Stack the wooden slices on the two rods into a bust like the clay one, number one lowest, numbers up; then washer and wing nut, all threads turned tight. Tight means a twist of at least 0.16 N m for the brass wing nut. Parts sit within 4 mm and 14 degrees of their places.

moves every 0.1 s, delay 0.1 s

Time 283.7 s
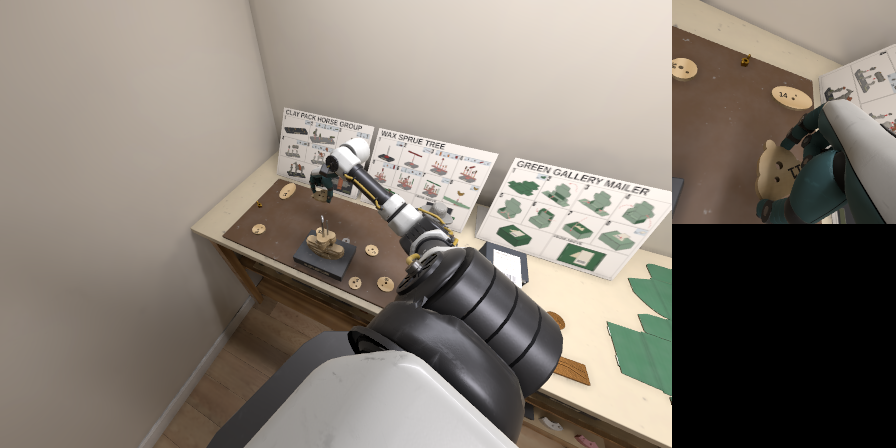C550 R485634397490599488421500562038t514507624i515576625m506545563r490542556l478542550e555603324 E455550

R497474476499480500500
R497475477499480501500
R498477477499481500500
R498477477500481500500
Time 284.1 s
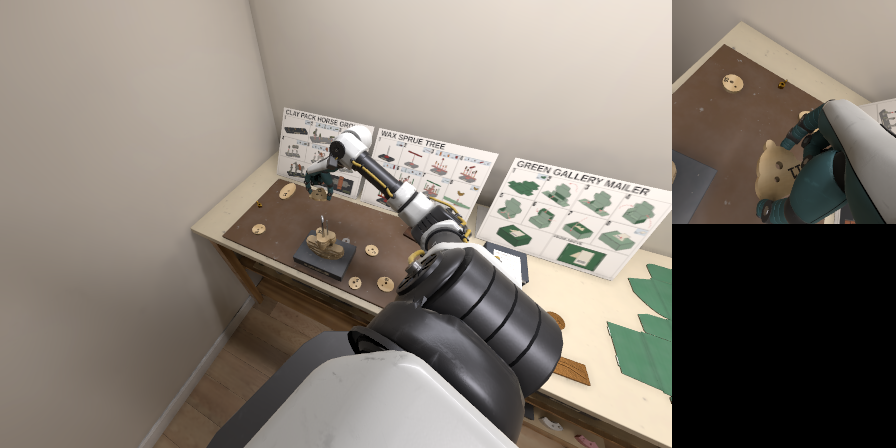C550 R484626389493599485409500541038t514507624i515576625m506545563r490542556l478542550e558598326 E455550

R498478476500481500500
R499479476499481500500
R500481476499481500500
R500482476499481500500
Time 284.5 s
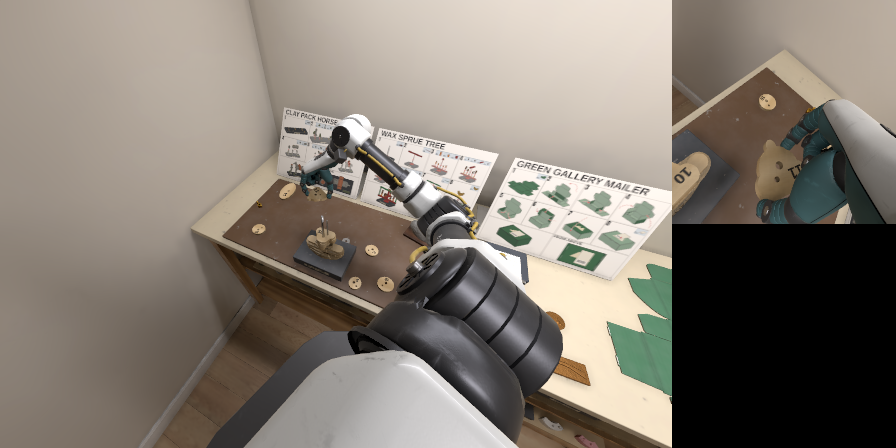C550 R484617379498599484401500513038t514507624i515576625m506545563r490542556l478542550e561592329 E455550

R500483475500481500500
R501484474500481500500
R502486472499481500500
R502488472499482500500
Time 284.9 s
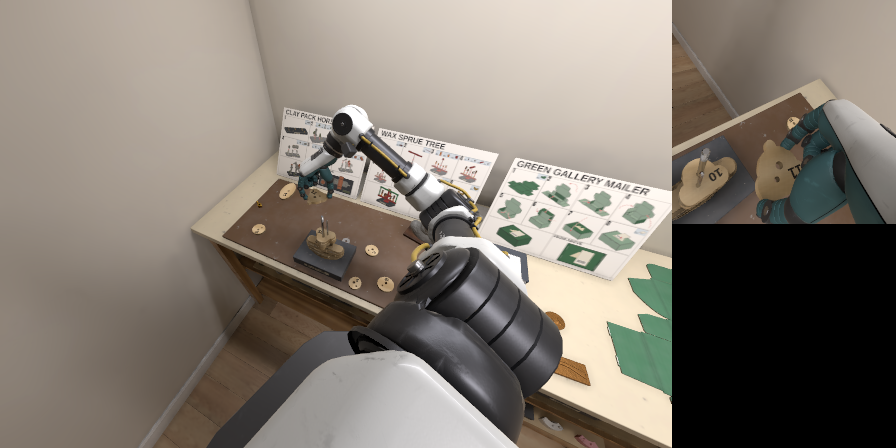C550 R485611369502599484401500486038t514507624i515576625m506545563r490542556l478542550e562590330 E455550

R502491476499485500500
R502494482500489500500
R501496490500494500500
hold
